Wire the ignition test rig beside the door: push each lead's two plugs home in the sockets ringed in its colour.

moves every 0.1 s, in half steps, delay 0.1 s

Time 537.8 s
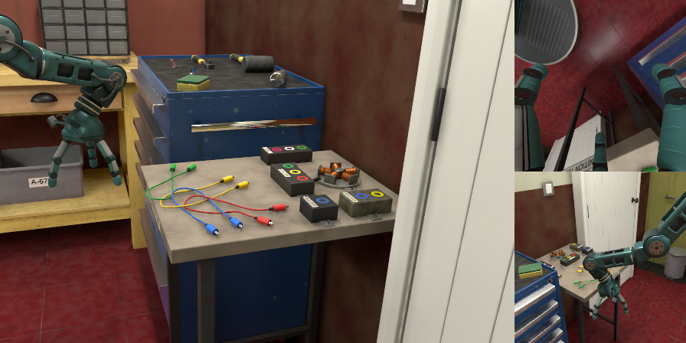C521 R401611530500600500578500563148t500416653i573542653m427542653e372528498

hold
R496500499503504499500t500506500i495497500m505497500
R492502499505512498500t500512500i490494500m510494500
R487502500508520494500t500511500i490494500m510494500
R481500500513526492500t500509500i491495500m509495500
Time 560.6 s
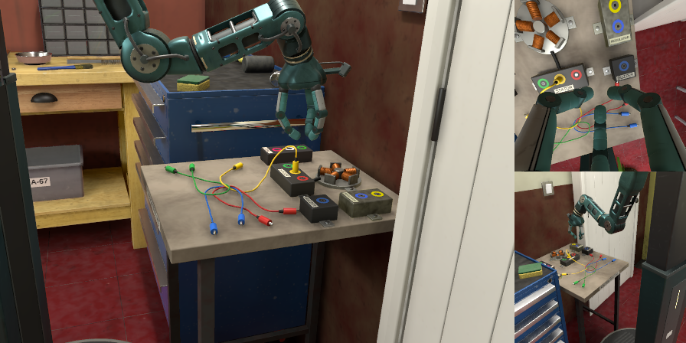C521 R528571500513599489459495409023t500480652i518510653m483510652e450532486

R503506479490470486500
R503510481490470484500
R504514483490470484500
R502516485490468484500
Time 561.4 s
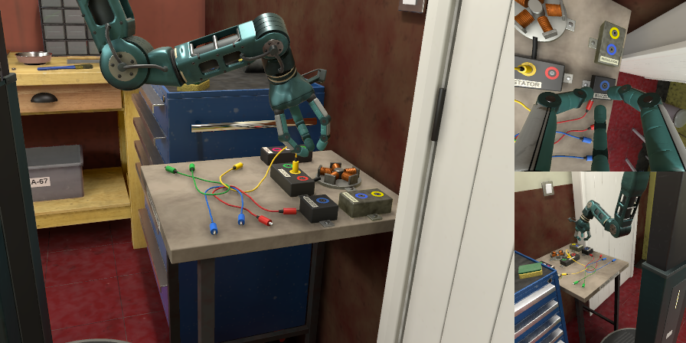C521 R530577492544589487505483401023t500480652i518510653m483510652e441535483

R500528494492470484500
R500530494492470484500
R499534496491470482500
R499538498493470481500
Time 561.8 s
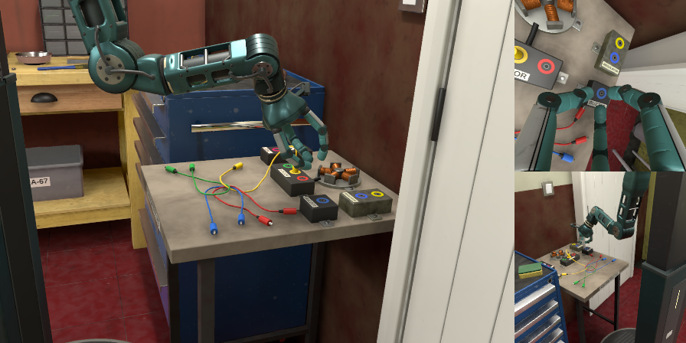C521 R530583491557582494525475406023t500480652i518510653m483510652e437537482

R498542499494472485500
R498542501495478487500
R500538500495484489500
R500530500498488492500
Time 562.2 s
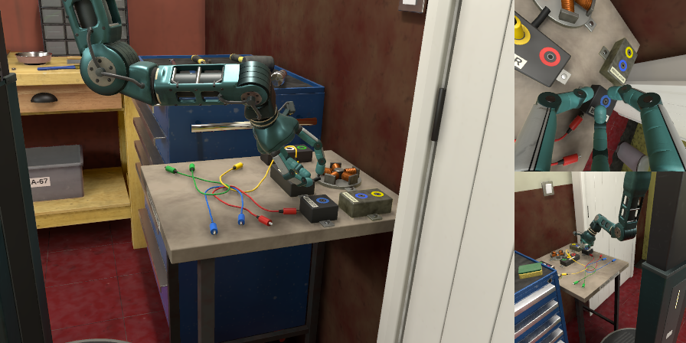C521 R530592491566575502538468413023t500480652i518510653m483510652e433538481

R500516500
R500504500500498500500
hold
hold
R489506490500498500500
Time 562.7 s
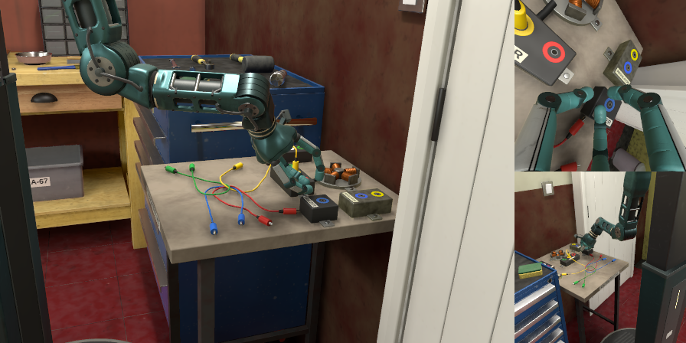C521 R530595491568573504541466415023t500480652i518510653m483510652e433538481

R477514481
R463520470500496500500
R456524464500494500500
R457526468498494500500
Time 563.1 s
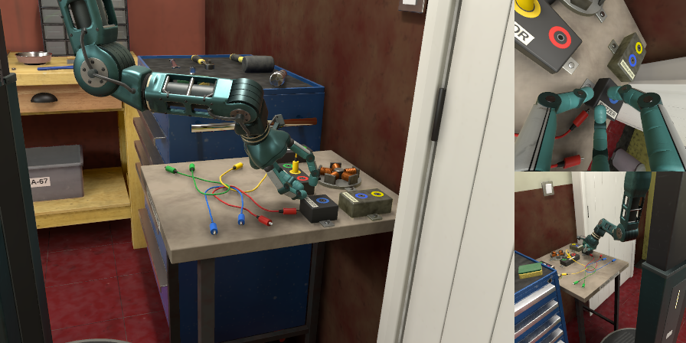C521 R527597488568573505543466416023t500480652i518510653m484510652e430538480

R471520476498496500500
R487518489
R497520497
R500518500500500500500
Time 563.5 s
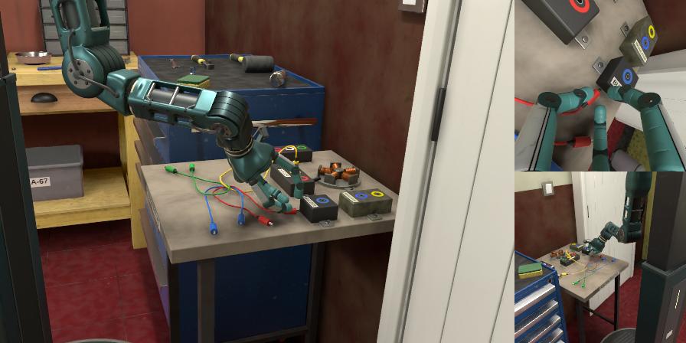C521 R519602482568573507546466418023t500480652i518510653m483510652e426539480

R500514500
R500508500
hold
hold
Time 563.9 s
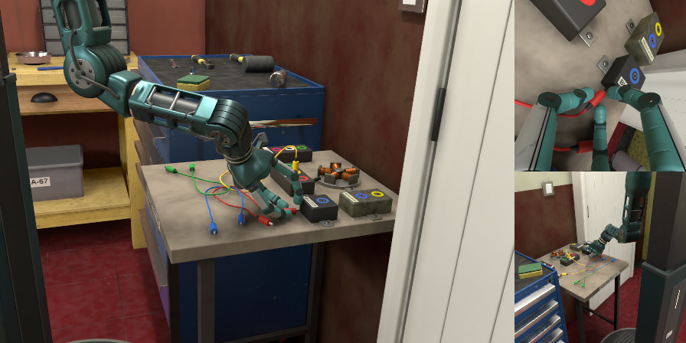C521 R519605482568573508546466418022t500481652i518510653m483510652e427539480

Rt500504501i495497500m503498501
hold
Rt500501500i498499500m501499500
Rt500503498i495497497m505497497
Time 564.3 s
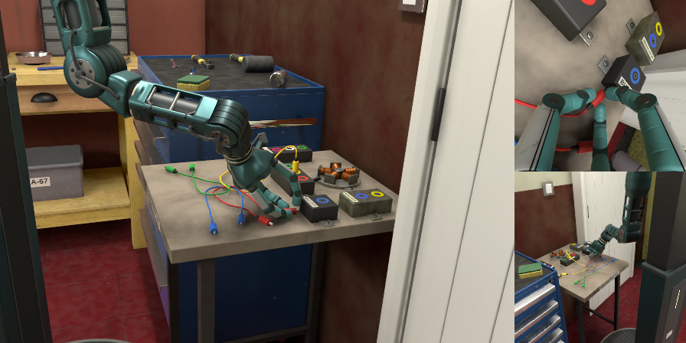C521 R519605482568573507546466418016t500485653i514508653m485509653e427539480

Rt500504498i495497497m506497497
Rt500503499i496498498m504498498
Rm503498499
hold
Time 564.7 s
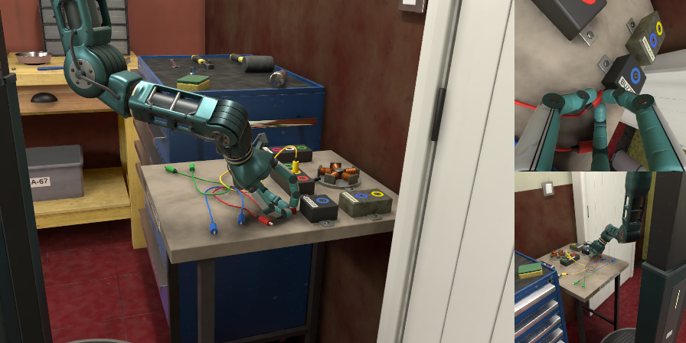C521 R519605482568573507546466418011t500485652i510506650m487508652e427539480

R500494500500498500500
R498486501498496501500
R496472501494494500500
R493454504490488501500
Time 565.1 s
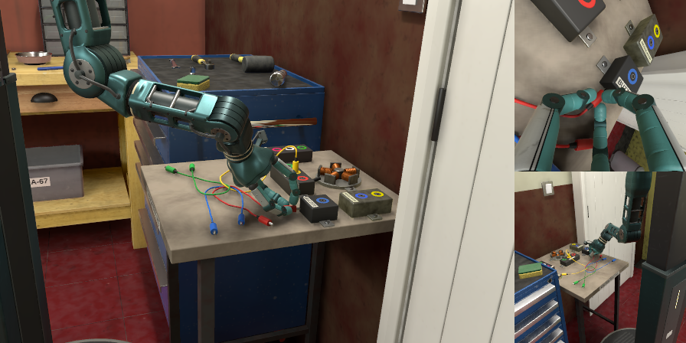C521 R519603482567573508547465419011t500485652i510506650m486508652e426539480

R491448504485482500500
R491456504480476501500
R493470506476472502500
R498480507475470500500
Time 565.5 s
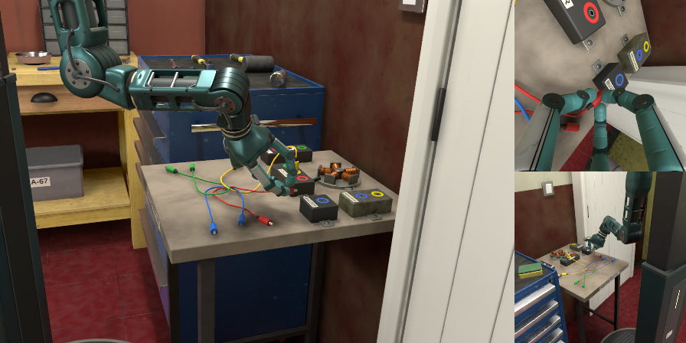C521 R517593483566575508559455433011t500485652i510506650m486508652e425539481

R498488507478468502500
R498490507478468502500
R497490505478470502500
R497490505476470502500
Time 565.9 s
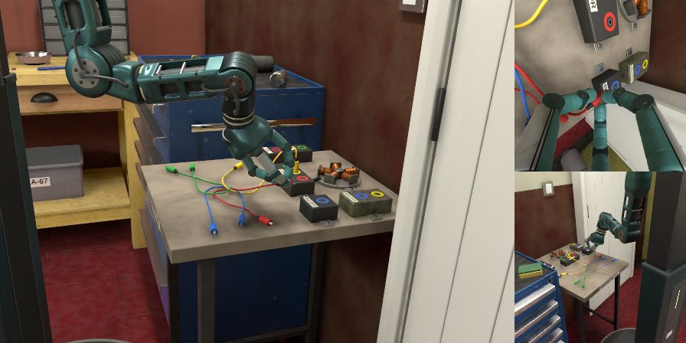C521 R516591484563577510573446457011t500485652i510506650m486508652e427539481

R497490503476470502500
R497492505478470504500
R497492505478470504500
R497492503478470504500
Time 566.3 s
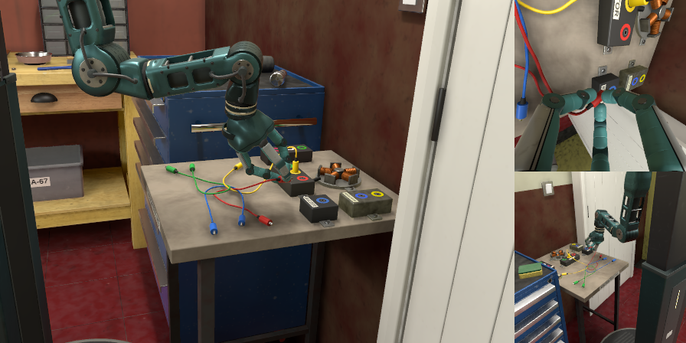C521 R515589485559580511581443485011t500485652i510506650m486508652e429539482

R499492502478470502500
R499494502478470502500
R499494504478470504500
R501494504476470504500
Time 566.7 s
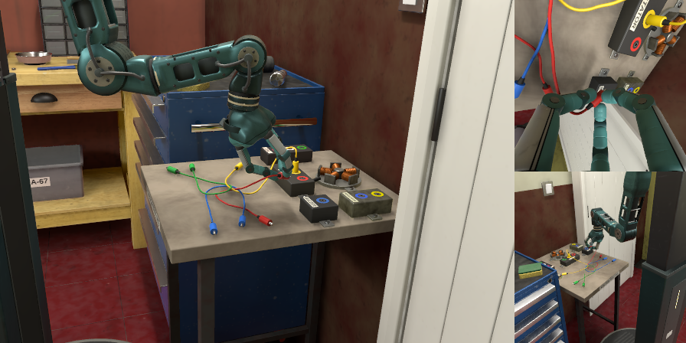C521 R514587486555583510582444514011t500485652i510506650m486508652e431538483

R501496502476470502500
R501496502478470502500
R501496502478470502500
R502498501478470504500
